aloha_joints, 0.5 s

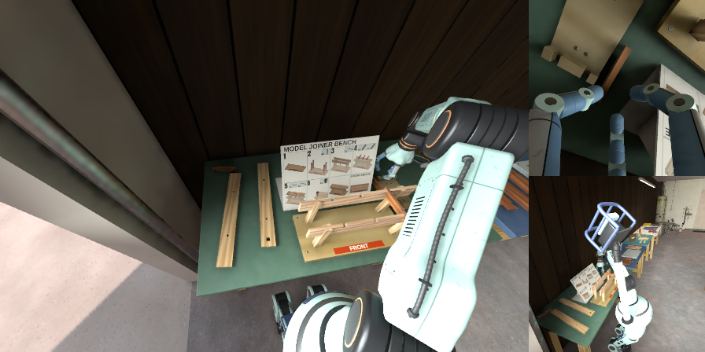R joints 42 45 71 6 58 -137, 443 -412 109, -1 0 -100, -4 100 0, 37, tips 0 -27 146, 23 13 146, -23 14 146. Torso joints 267. Base. Head -10 52. Camera 47 197 709, 61 -11 -79, -17 -99 0
[0.730, 0.791, 1.241, 0.106, 1.014, -2.393, 0.26, 0.000, -0.027, 0.146, 0.023, 0.013, 0.146, -0.023, 0.014, 0.146, 0.267, 0.000, 0.000, 0.000, -0.173, 0.906]

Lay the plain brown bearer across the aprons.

[0.719, 0.868, 1.216, 0.110, 0.954, -2.398, 0.27, 0.000, -0.027, 0.146, 0.023, 0.013, 0.146, -0.024, 0.014, 0.147, 0.267, 0.000, 0.000, 0.000, -0.173, 0.906]
